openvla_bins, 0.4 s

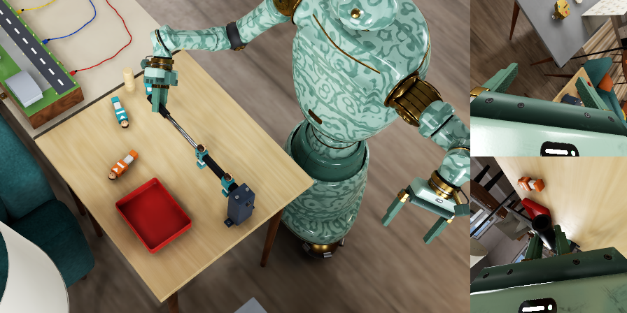R -234 -147 1860, -10 99 11, 51 -4 86, 23. L 401 168 1409, -46 78 43, -89 -38 -27, 110. Base. Camera 1688, 5 -49 -87

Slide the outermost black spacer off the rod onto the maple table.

113 104 146 149 111 138 0 128 128 128 128 128 128 255 128 128 128
